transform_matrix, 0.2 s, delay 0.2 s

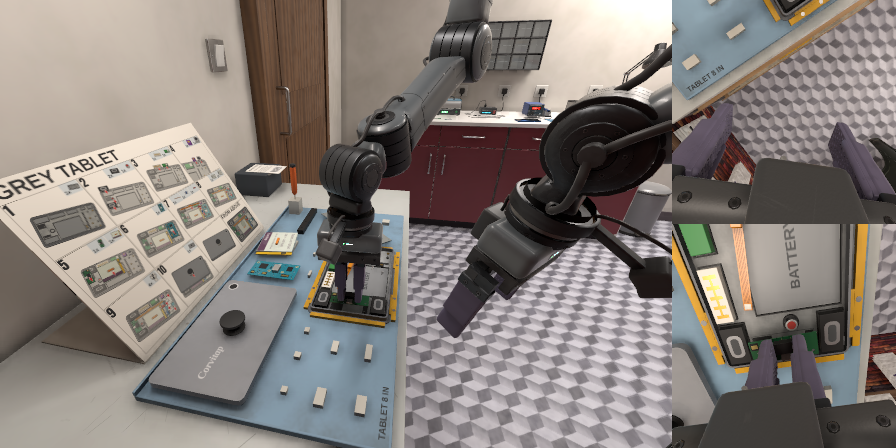R 266 94 46, -1 1 -100, -99 10 1, 17. L 110 214 138, 18 -21 -96, -77 -64 0, 94. Base. Camera 254 511 395, 7 -88 -47, -100 -8 -1
right matrix: -0.103 -0.995 -0.005 0.266 -0.995 0.103 0.005 0.094 -0.004 0.006 -1.000 0.046; gripper: 0.017
left matrix: 0.613 -0.770 0.177 0.110 -0.740 -0.638 -0.213 0.214 0.277 0.000 -0.961 0.138; gripper: 0.094
base: 0.000 0.000 0.000

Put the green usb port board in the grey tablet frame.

right matrix: -0.136 -0.991 0.003 0.267 -0.991 0.136 0.000 0.098 -0.001 -0.003 -1.000 0.043; gripper: 0.015
left matrix: 0.613 -0.770 0.177 0.110 -0.740 -0.638 -0.215 0.213 0.278 0.001 -0.961 0.138
